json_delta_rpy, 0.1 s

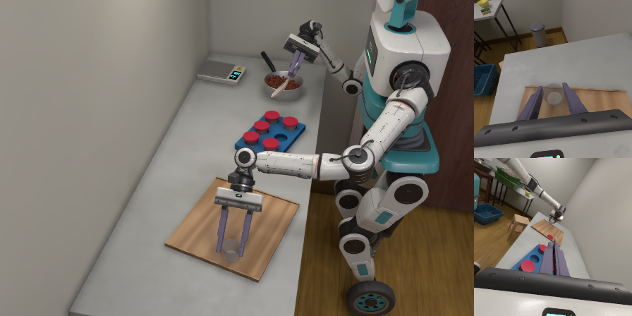R 395 -82 224, 23 94 -24, 91 -12 40, 3. L 547 631 55, 11 70 -71, 99 -15 1, 51. Base. Camera 453 1499 1091, 7 -77 -63, -100 -10 1

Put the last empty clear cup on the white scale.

{"right": {"grip": 0.00}, "left": {"position": {"x": -0.8, "y": -2.7, "z": 14.0}, "rotation": {"roll": 0.1, "pitch": 0.0, "yaw": -0.5}, "grip": 0.38}}
